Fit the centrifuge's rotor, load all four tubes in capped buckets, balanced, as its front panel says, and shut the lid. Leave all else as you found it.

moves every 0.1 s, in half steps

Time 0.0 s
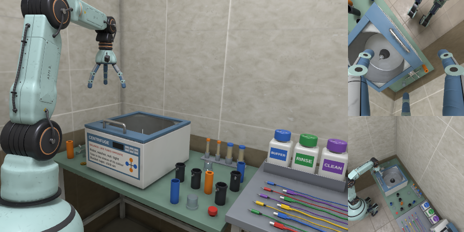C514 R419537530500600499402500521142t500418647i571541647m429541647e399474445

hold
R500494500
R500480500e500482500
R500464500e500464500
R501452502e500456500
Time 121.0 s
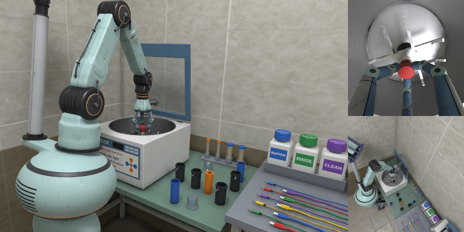C514 R456595564500600500517501402029t500478646i522509646m483513645e433465513

R502498499500522500500i465486477m526479480
hold
Ri464488477m524477480
hold
Rt500520490i471490484m521484487
R502496499t500507497i489496496m507493496
R502496499499500498500t500499500i501500500m499500500
Rt500497500i502501500m497501500
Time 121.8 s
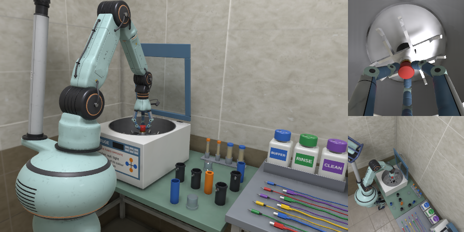C514 R456595564500600500508500400031t500477646i523508646m482515646e433465513

R502498499500496500500t500496500i504503500m496502500
R502498499498484501500t500494500i504505500m494501500
R500498500498466501500i503505500m494500500
R500500500500434500500t500497500i501504500
R500502500500406500500m498499500
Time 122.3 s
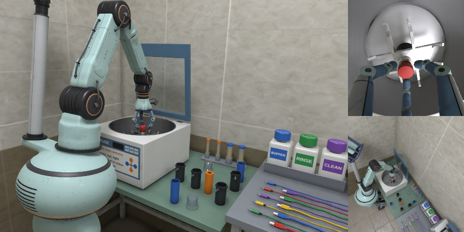C514 R456595564500600500528500404044t500470646i527513646m475516646e433465513

R500500500499398498500
R500500500499396498500i500501500m499500500
R500500500500392500500m499500500
R500500500500394500500m500500501
R500500500500392500500
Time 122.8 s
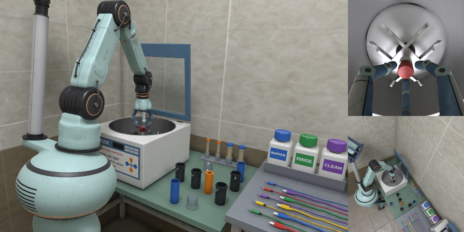C514 R456595564500600500598500479045t500469646i527515646m473515646e433465513

R500500500500392500500
R500500500500392500500
R500500500499398498500
R500500500499438498500
R500500500498478501500
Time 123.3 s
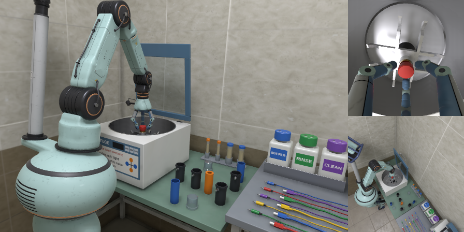C514 R456595564501600500578499562045t500469646i527515646m474515647e433465513

hold
hold
R498500501502508499500t500505500i495498500m505497500
R498502501502514499500t500510500i492496500
R500500500500522500500t500504500i496498500
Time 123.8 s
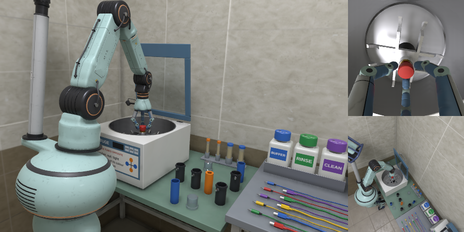C514 R456595564500600500580499560037t500474646i523513646m477513647e433465513

R500500500501530502500t500504500i496498500m505497500
R500500500501536502500t500504499i494497498m506496498
R500500500500536500500t500515494i482490491m518489491
R500500500500536500500t500520490i475487486m524485485
R500500500500536500500t500522489i472487483m525482483
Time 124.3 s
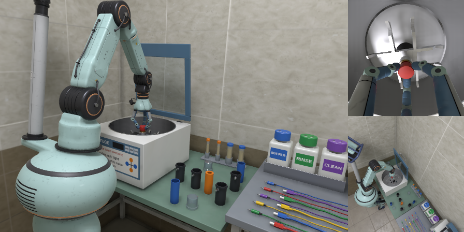C514 R456595564500600500595500532030t500477646i522509646m482514646e433465513

R501500502500536500500t500523488i469487481m526479481
R499498503500534500500t500526486i465487478m526476479
R499498503500526500500i464489478
R499498503500518500500i463490477m524474479
R499498503502514499500m523474479
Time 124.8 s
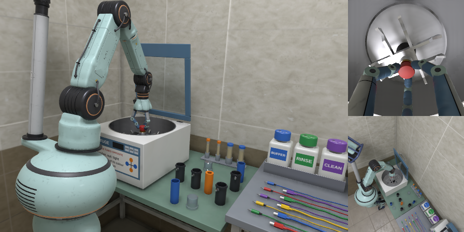C514 R456595564500600500600500507029t500478646i523507646m485515646e433465513

R502498504502514499500
R502498504500514500500i462491477m523473479
R500500500500498500500
Ri461493477m522471479
hold
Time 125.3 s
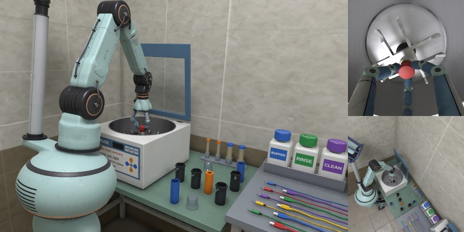C514 R456595564500600501600500504029t500478646i523507646m485515645e433465513

Rt501525486m522470479
hold
Rt501521490i467492482m519475483
Rt500508497i487497496m508491496
R500500500500500500500t500499500i501500500m499500500
R500500500500502500500t500497500i502502500m498501500
R500498500t500495500i503503500m496502500
R500480500t500489500i507508500m488503500
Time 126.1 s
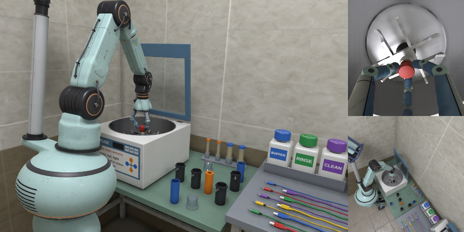C514 R456595564500600501600500504035t500475646i525508646m482517646e433465513

R496458500i507509500m487502500
R479446501i504506500m490501500
R454442506500498500500
R422450513500478500500m499499501
R394464515500456500500
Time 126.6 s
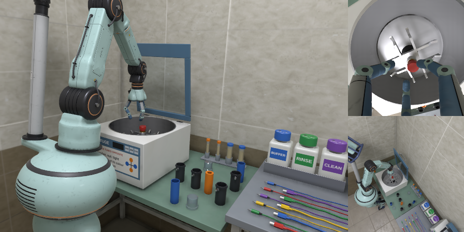C514 R446582565500600501600499510055t500465646i531517646m470518646e426460504

R386480517498442501500i499501500
R391492514498434501500t500500501
R400498514498432501500
R407502514499434503500
R411508514501434502500
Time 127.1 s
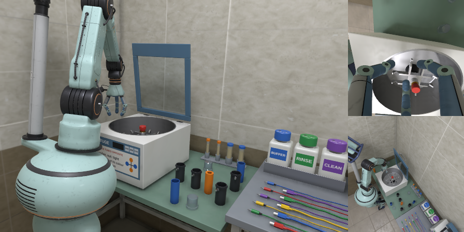C514 R418579569501600500577499564054t500465647i530518646m470518647e420459503

R415514512501434502500
R417520511498432501500
R420522509498434501500
R420530509501434502500
R420538509501434502500
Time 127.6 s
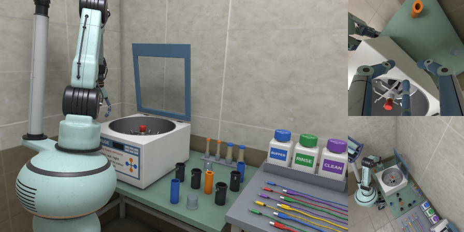C514 R395585571501600500524500597054t500465647i530518646m470518647e413461511

R419546507501434502500
R417552507498434501500
R410560507498438501500
R404568508501442502500
R404570508501458502500
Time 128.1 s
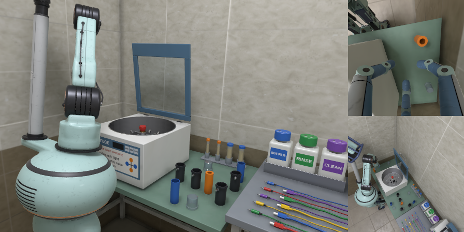C514 R371600573501600500465501594054t500465647i530518646m470518647e400470525

R410566506501478502500
R431552504
R455538504
R479520501
hold
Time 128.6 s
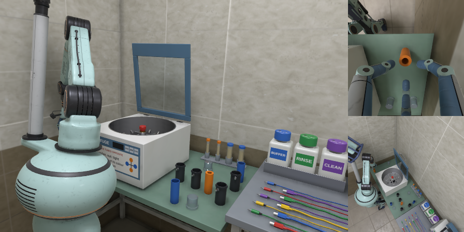C514 R355613574501600500456500590054t500465647i530518646m470518647e388480534

hold
hold
hold
R501514497500498500500t500506500i497498501m505497500
R499530494
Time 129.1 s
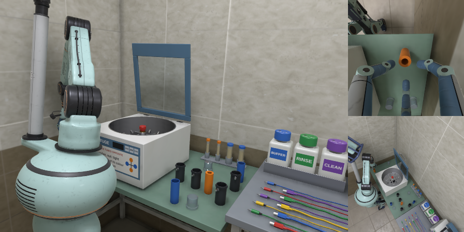C514 R355614574500600500455500589053t500466647i530517646m471517647e388480534

R499540494t500506499i496498500
R500544496t500506500i495497500m505497500
R501534497t500506500i495497500m505497500
R499520498i495497500m505497500
R500508500t500505500i495497500m505497500
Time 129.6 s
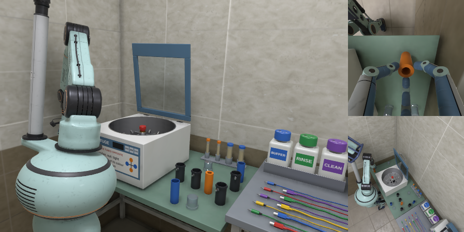C514 R355623573500600500455500589037t500475647i524514647m478513647e385486539

Rt500506500i495497500m505497500
Rt500501500i498499500m501499500
Rt500504498i494496497m506496497
R500498500t500508496i489493494m511493494
R502480499t500512495i485492493m515491492
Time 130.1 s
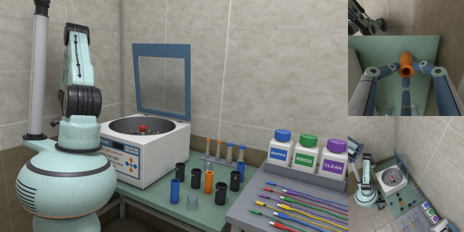C514 R355623573500600500455500589030t500477647i521512646m481511647e385486539

R504454498t500512495
R511424499i486493494
R522402500
R538388500500498500500
R552388497
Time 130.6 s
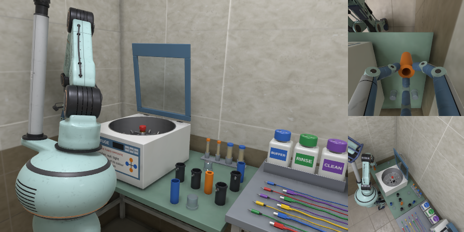C514 R361598573500600501454499589030t500478647i521512646m481511647e394472527

R565394493497498499500
R574398493497498499500
R583404489499498498500
R588414485499496498500
R594422484
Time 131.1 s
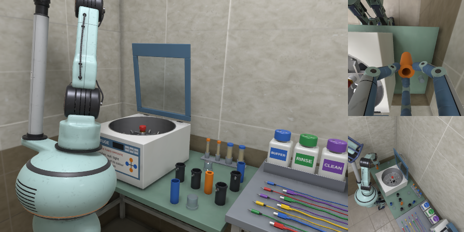C514 R383572570499600500452500588030t500478647i521512646m481511647e411459506

R601428479499498498500
R608434475499496498500
R606442472499496498500
R609448468499496498500
R612454466499496498500
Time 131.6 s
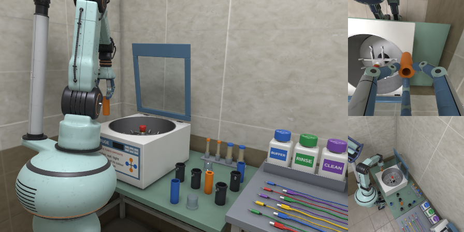C514 R412555562499600500449499586030t500478647i521512646m481511647e419454486

R613462464498496496500
R616468460498496496500
R616476456
R617482453499496498500
R620488449
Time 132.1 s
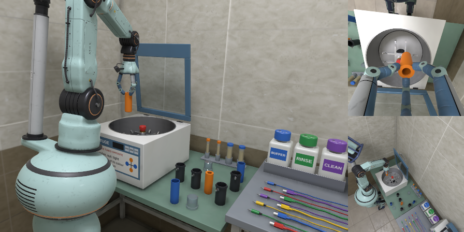C514 R444548551498600500446499584030t500478647i521512646m481511647e416453475

R620496449500496496500
R616504447
R616512445498496496500
R613522444
R611534445498498496500
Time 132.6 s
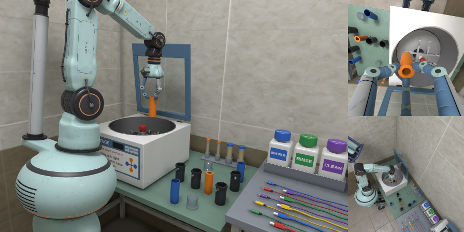C514 R475551536499600501443499582030t500478647i521512646m481511647e415454480

R608546444498496496500
R602558445
R593574449
R582586454498498496500
R567600464
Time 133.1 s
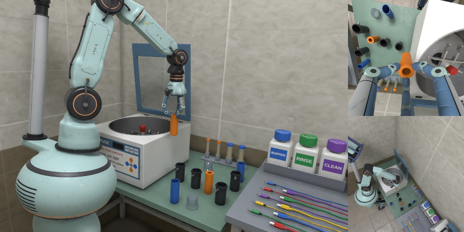C514 R499570523500600500441499581030t500478647i521512646m481511647e432457491

R551610471
R537616480
R523612487
R510586493
R505560496
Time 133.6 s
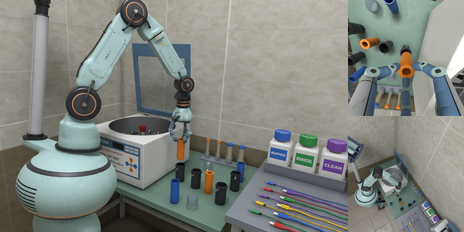C514 R506597519500600500441500581030t500478647i521512646m481511647e452467499

R502532499
R500512500500500500500
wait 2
R500500500
Rm513491494
hold
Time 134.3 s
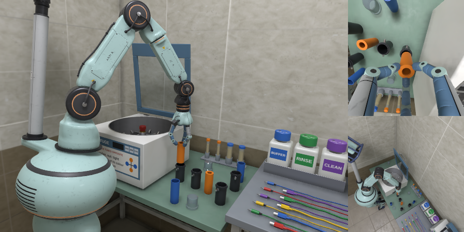C514 R507600519500600500441500581030t500478647i521512646m481511647e455468500

hold
R502504499498500501500
R502510499497500499500
R500520500
R500532500
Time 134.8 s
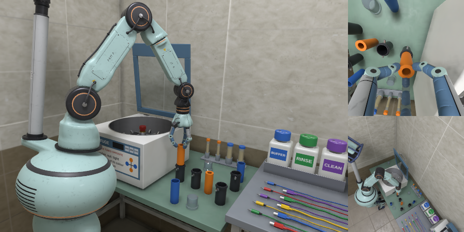C514 R507603519500600499441501581030t500478647i520512646m480511647e457470501

R500552500
R500572500
R500578500
R502568499
R500544500
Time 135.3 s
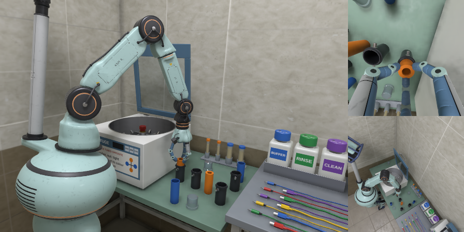C514 R507621519500600499441501581030t500478647i520512646m480511647e468480506

R500524500
hold
hold
hold
R500500500500498500500t500509496i490494495m511494495
Rt500503499i497498499m504498499
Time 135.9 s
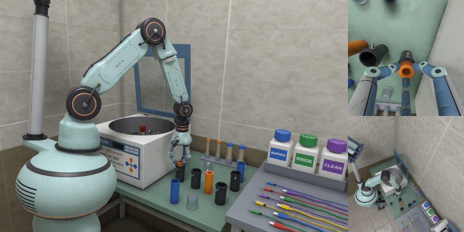C514 R507623519500600499441501580030t500478647i520512646m480511647e470482507

Rt500499500i501501500m499500500
R500500500498502501500t500497500i502502500m497501500
Rt500495500i504503500m495502500
R500496500500500500500t500488500i511506500m489506500
R500480500t500490500i508504500m491506500
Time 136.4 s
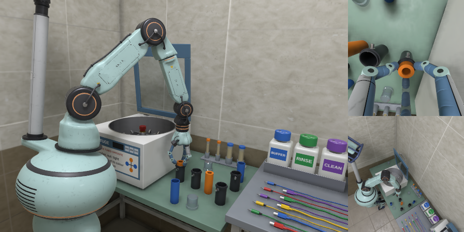C514 R507622519500600498441501581042t500471647i525515647m475514647e470481507

R498462496500502500500m494504500
R495450476500510500500i501500500
R490446452500520500500
R486458425500536500500
R483476404500552500500
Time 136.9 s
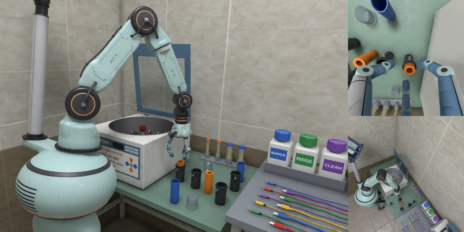C514 R505611511500600499451501587055t500465647i530517647m469518647e462472499

R484494397500560500500
R483504395500560500500
R482508398500550500500
R482510402500538500500
R486512425500520500500
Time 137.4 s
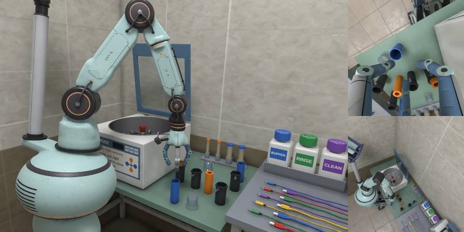C514 R501611481500600500502500600055t500465647i530517647m469518647e463469486

R491512453498506501500
R497508479
R501504493
hold
R500500500
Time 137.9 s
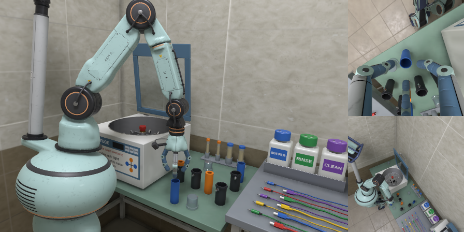C514 R500612474500600500505500600055t500465647i530517647m469518647e464470483

hold
hold
R500516500t500505500i495498500m505497500
R502532499
R504542498t500505500i495498500m505497500
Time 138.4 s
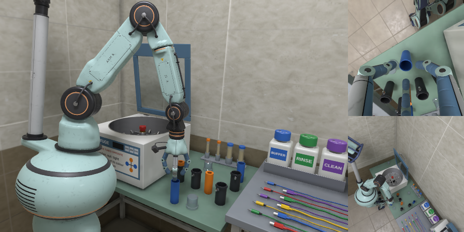C514 R500616474500600499505501600048t500468647i527516647m472516647e468472483

R502544499t500505500i496497500m505497500
R500536500t500505500i496497500m505497500
R500522500t500505500i496497500m505497500
Rt500505500i496497500m505497500
Rt500505500i495497500m505497500
